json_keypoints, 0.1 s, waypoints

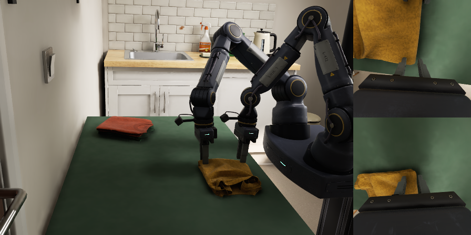R 450 1 33, -7 11 -99, -2 -99 -11, 31. L 311 0 34, 8 11 -99, -1 -99 -11, 31. Base. Camera 726 1060 551, -15 -94 -32, -99 14 4
{"right": {"points": [458.1, -11.5, 152.5, 450.5, 26.7, 36.2, 449.6, -24.0, 30.8]}, "left": {"points": [302.0, -13.4, 153.3, 310.9, -25.8, 31.6, 311.6, 24.9, 37.1]}, "base": [0.0, 0.0, 0.000]}

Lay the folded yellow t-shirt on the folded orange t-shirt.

{"right": {"points": [458.2, -11.9, 146.3, 450.7, 26.9, 30.2, 449.7, -23.7, 24.5]}, "left": {"points": [302.7, -13.7, 146.6, 311.0, -25.4, 24.8, 311.8, 25.2, 30.7]}, "base": [0.5, 0.0, -0.001]}
